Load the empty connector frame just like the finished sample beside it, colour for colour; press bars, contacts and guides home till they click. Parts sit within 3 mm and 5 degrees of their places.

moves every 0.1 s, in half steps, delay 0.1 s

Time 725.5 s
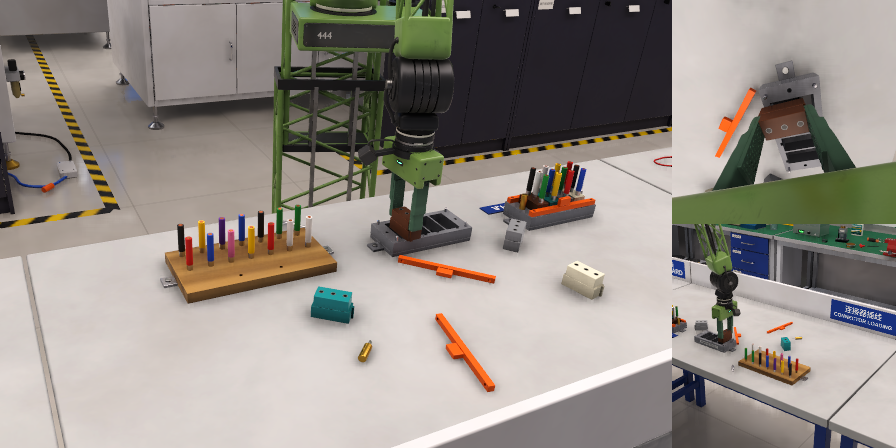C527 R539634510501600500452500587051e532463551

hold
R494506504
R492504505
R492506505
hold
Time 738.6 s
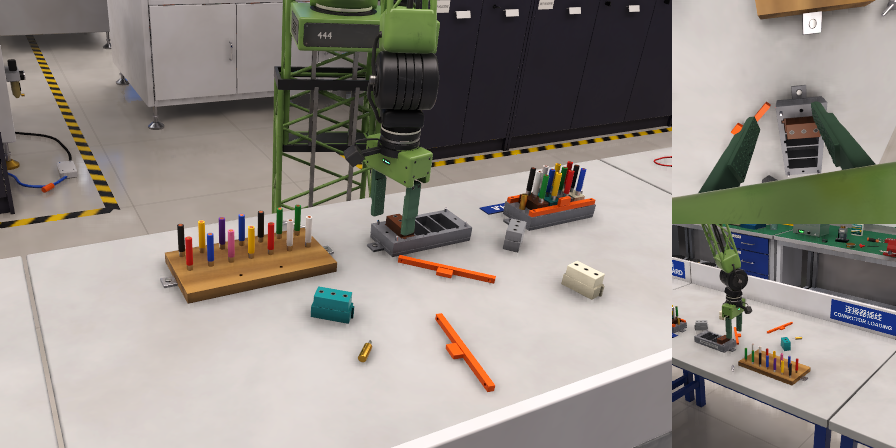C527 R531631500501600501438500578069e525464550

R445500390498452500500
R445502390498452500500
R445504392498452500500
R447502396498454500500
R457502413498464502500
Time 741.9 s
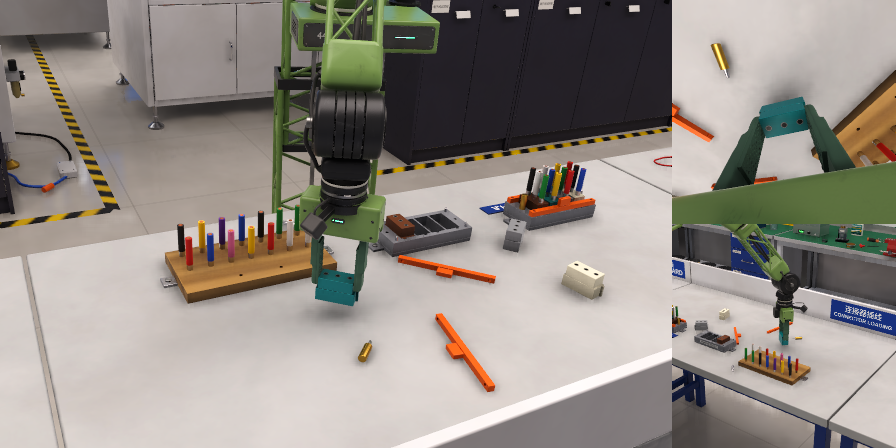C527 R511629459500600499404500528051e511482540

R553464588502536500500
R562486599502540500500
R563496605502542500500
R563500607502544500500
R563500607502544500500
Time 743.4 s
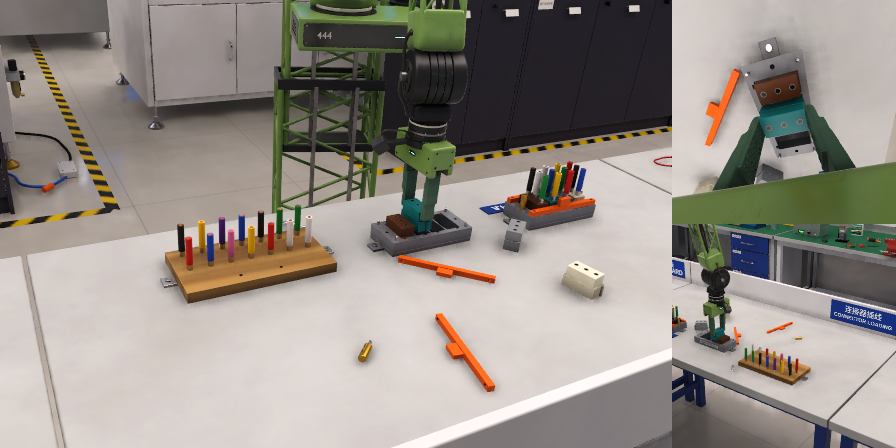C527 R545632516501600500454500589051e537460554

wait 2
R500500500
R500502500
R500506500
R500510500
R500510500
R500510500
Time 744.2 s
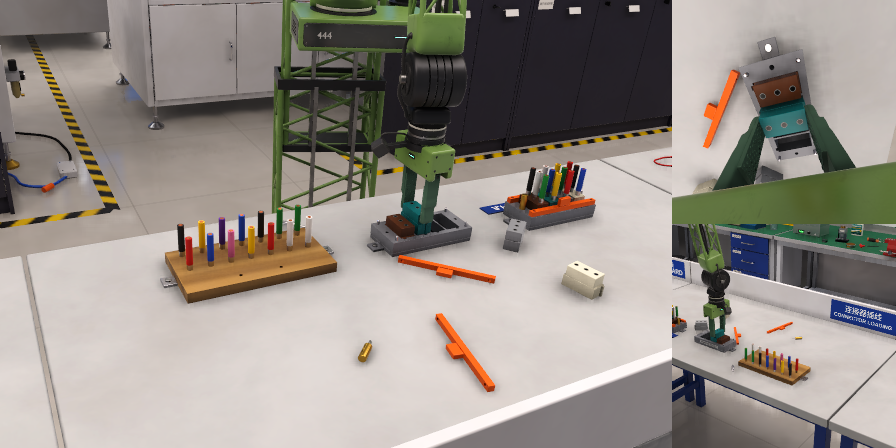C527 R545634517501600500454500589051e537461554

R500510500
R500510500
R500510500
R500510500
R500510500
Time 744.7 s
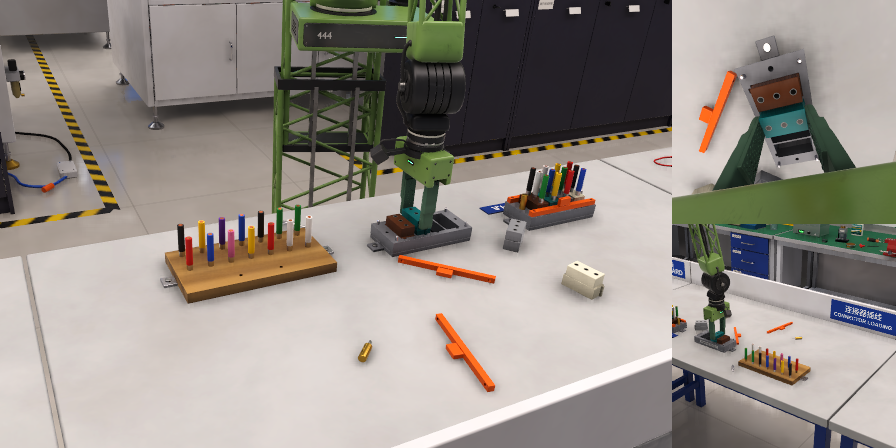C527 R545636517501600500454500589051e538463552

R500510500
R500508500
hold
hold
R500502500500500500511
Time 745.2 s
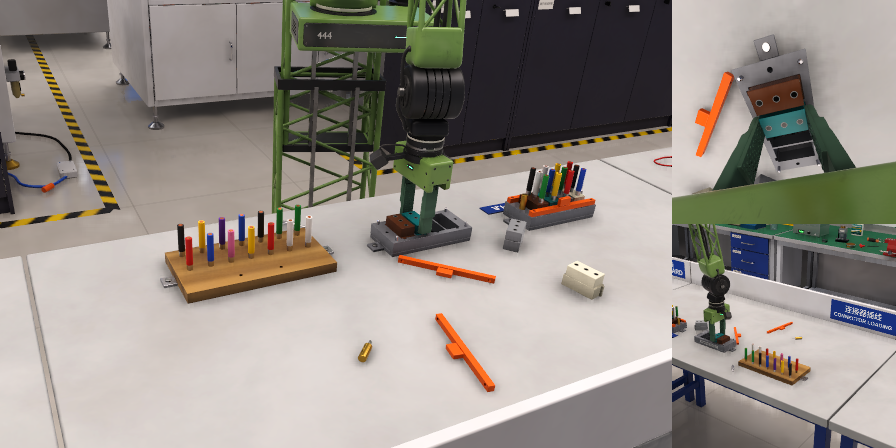C527 R545638517500600500454500589051e538465551

hold
hold
hold
R502492500
R502478500
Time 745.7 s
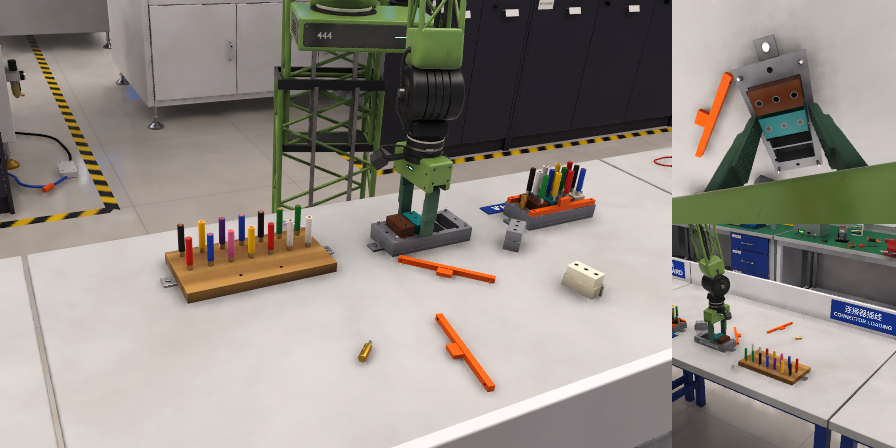C527 R545639517500600500454500589062e538465551

R513466493500498500500
R535462481500496500500
R564470467500494500507
R591486455500492500500
R608498445500490500500
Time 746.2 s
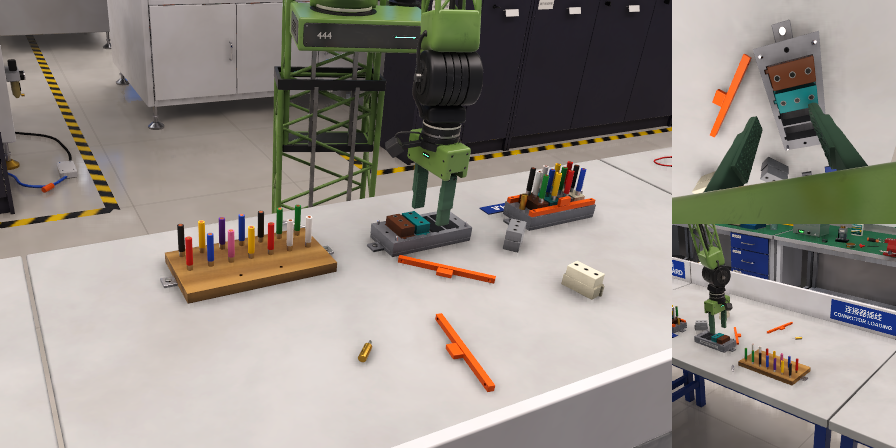C527 R552631513501600500451500587063e542460555

R616502440500488500500
R617500438500488500500
R619500438498490500500
R619500438498490500500
R618500440500488498500
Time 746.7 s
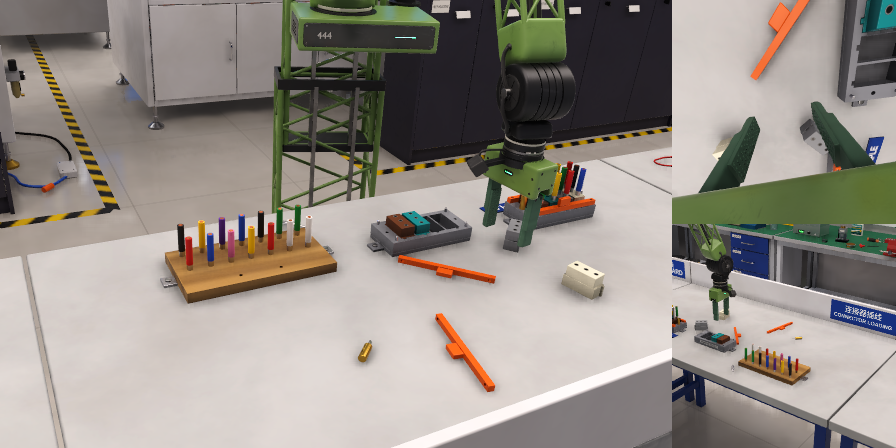C527 R587630495500600500442500581069e566473555

R606502443500490498500
R587502455498492500500
R560502469498494500500
R531508483
R509512493
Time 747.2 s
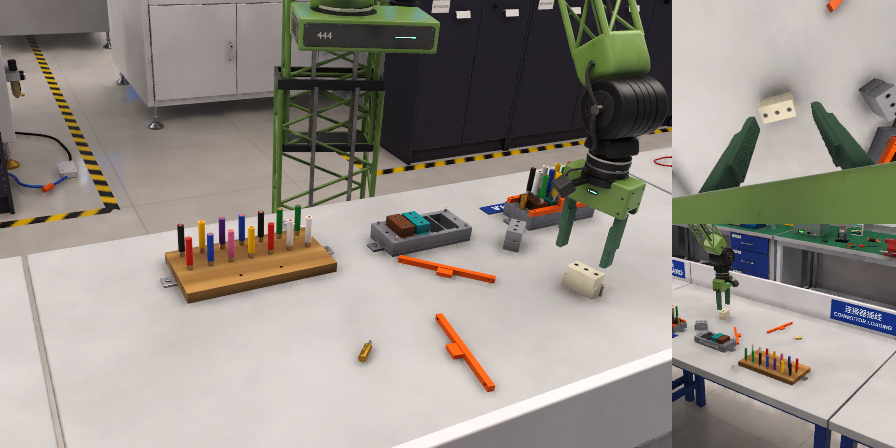C527 R611631483499600500436499577069e578484555

R502510500
R500508500
hold
hold
hold
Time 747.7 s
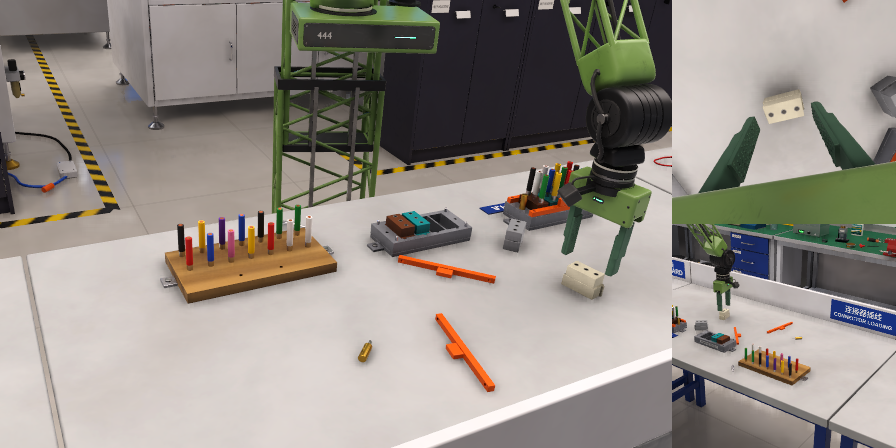C527 R611633483500600500436500577069e578485554

hold
R500504500
R500508500
R500516500
R500522498
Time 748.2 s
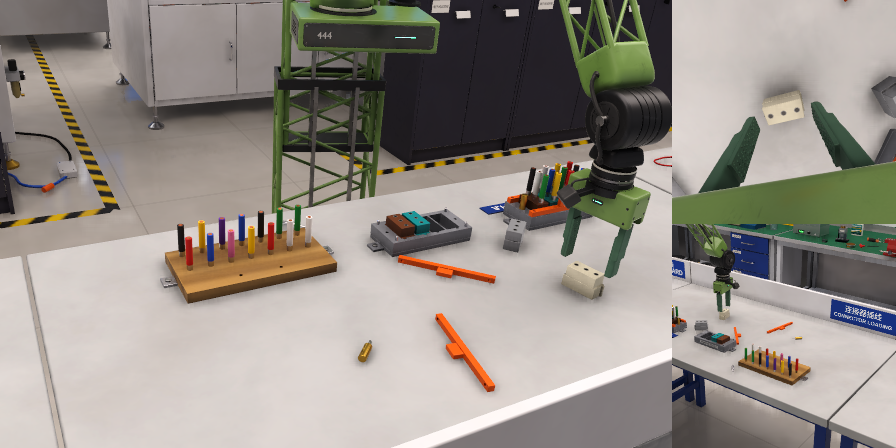C527 R611634483500600500436500577069e578486554

R500524498
R500522500
R500516500
R500510500500498500460
R498504500500498500460
